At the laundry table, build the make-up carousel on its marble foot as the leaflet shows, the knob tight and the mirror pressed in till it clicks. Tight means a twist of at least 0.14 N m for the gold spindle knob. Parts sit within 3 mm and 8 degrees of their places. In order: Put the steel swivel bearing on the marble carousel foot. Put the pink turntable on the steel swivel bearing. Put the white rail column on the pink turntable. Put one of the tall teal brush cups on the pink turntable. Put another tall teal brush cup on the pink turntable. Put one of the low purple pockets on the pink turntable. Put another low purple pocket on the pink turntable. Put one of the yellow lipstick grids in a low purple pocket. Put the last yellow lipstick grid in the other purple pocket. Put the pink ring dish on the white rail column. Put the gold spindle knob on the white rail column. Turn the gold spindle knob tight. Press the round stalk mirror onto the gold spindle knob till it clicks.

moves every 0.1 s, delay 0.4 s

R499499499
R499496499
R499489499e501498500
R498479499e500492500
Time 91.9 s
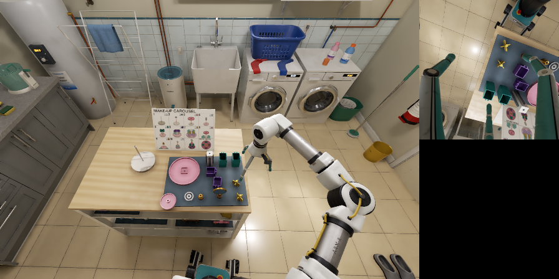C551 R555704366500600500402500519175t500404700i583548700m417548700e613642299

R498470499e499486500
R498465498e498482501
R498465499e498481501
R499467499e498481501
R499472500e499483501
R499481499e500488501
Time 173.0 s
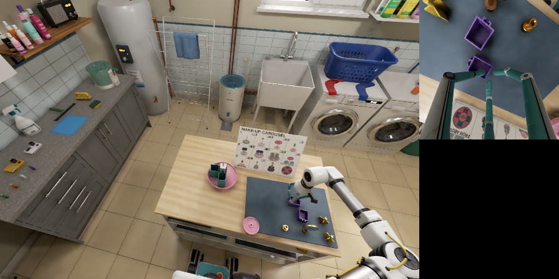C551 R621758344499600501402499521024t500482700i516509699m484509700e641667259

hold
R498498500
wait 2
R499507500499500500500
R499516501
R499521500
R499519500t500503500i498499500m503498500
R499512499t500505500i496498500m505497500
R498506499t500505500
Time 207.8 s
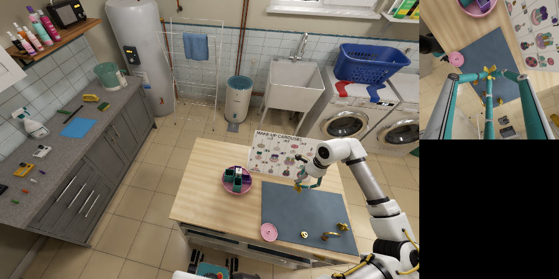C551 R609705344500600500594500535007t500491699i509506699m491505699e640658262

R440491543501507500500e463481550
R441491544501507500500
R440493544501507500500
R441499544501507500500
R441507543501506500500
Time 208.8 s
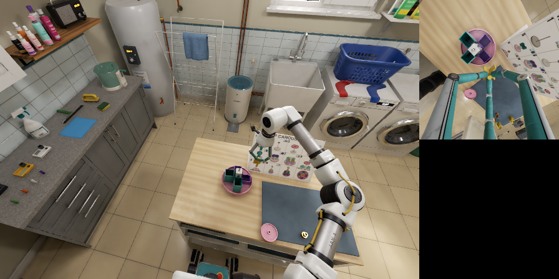C551 R563702380500600500599501516007t500491699i509505699m491506699e611649304

R483565511
R490560506
R495550502
R497534500
R498518499
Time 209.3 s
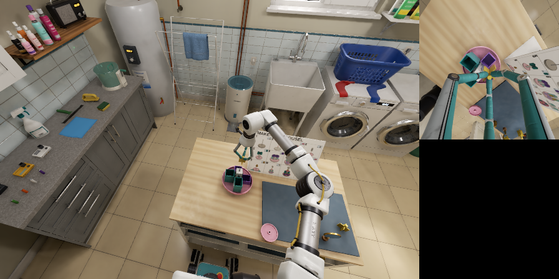C551 R549721391500600499600500510007t500491699i509505699m491506699e596656315

hold
hold
hold
hold
hold
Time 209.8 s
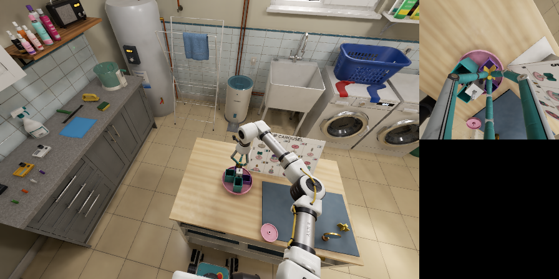C551 R547738392499600500600501509007t500491699i509505699m491506699e594665316

hold
R499499498
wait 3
R499502498500490499500
R498506497500480498500
R498509496501471498500
R497510496501469498500
R498510497501476499500
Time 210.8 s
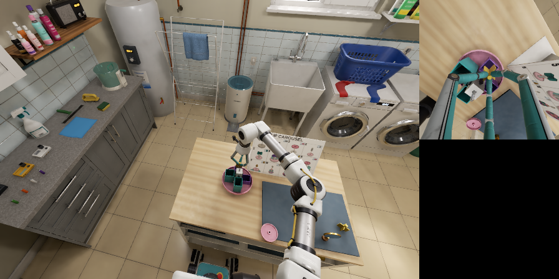C551 R547738392499600500600501509007t500491699i509505699m491506699e594665316

R499509498500485499500
R499509499
R498508499500501500500
R498507499500509500500
R499505499500516500500
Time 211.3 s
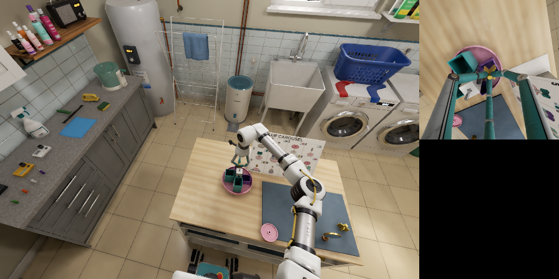C551 R547741392501600501591498541007t500491699i509505699m491506699e594666316

R499503499500521500500
R499503499500523500500
R499503499501524499500
R499503499501522499500
R499501500501516499500
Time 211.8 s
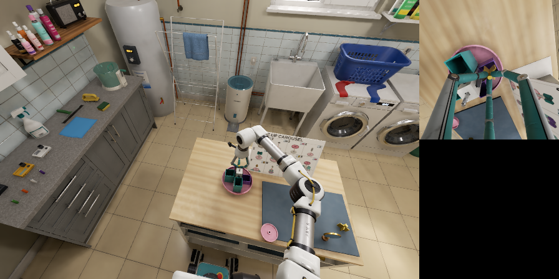C551 R547745392502600501592498539007t500491699i509505699m491506699e594668316

R499500499500509500500
hold
hold
hold
R498505499
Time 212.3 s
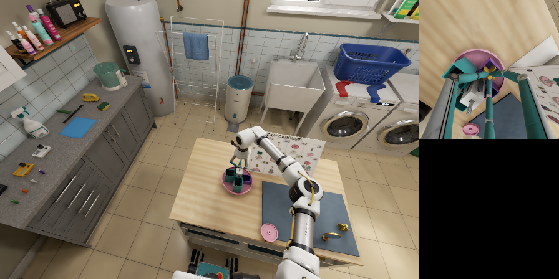C551 R547747392503600501599497510007t500491699i509505699m491506699e594669316

R498511499
R498515499
R499514499
R499511499t500505498i489495495m510496496
R499509499
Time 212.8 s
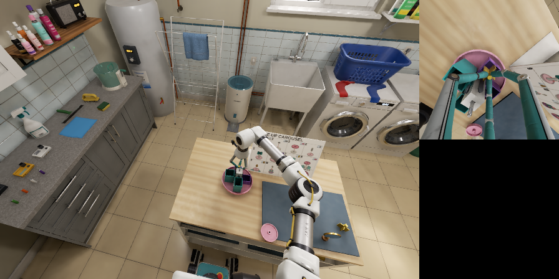C551 R547748392502600501600498507007t500491699i509505699m491506699e594669316

hold
hold
hold
R499499499
hold
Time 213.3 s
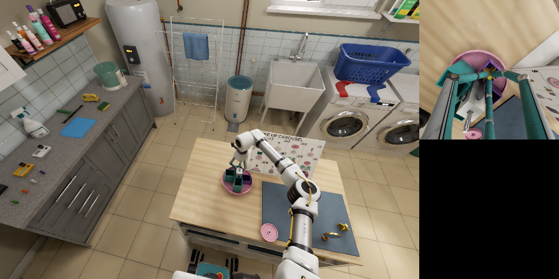C551 R547753392502600501600498507007t500491699i509505699m491506699e593672316

hold
Rt500503499i495497498m505498498
R499498499t500500501i500500501m500500501
Rt500499500i501500500m499500500
Rt500498500i501501500m499501500
Rt500498499i501501499m498501499
hold
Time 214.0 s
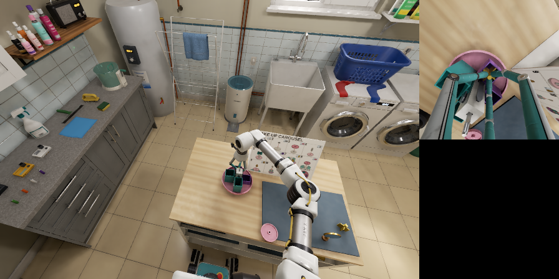C551 R547754392502600501600498507008t500491699i509505699m490506699e593672316

Rt500498500i501501500
Rt500498501i501501501
R499492499t500497501i502501501m499500501
R498482499
R500467498
R502455496500501500500
R511446492500504500500
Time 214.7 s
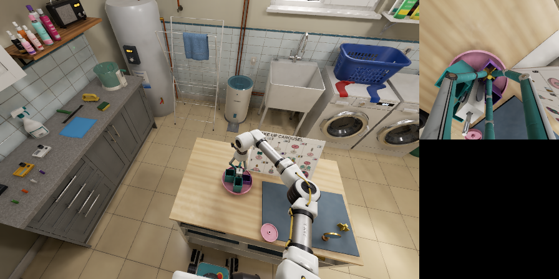C551 R547753392502600501600498507015t500487699i512507699m488507699e593672316

R522444485500508500500
R536450477500512500500t500495500i505502500m496503500
R547462469500516500500
R555476465500519500500i504502500
R559489462500520500500
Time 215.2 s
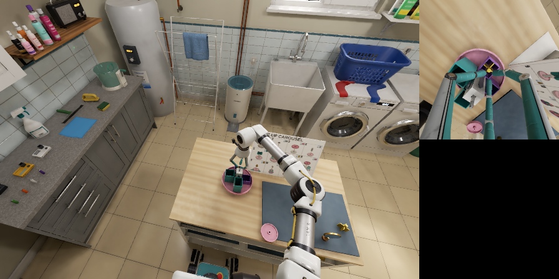C551 R548741391502600501600498506017t500485700i513508700m487507700e595666315

R561498462500521501500m499500500
R561505461499521501500
R561508461499521501500
R560510461499520500500
R560511462500520500500
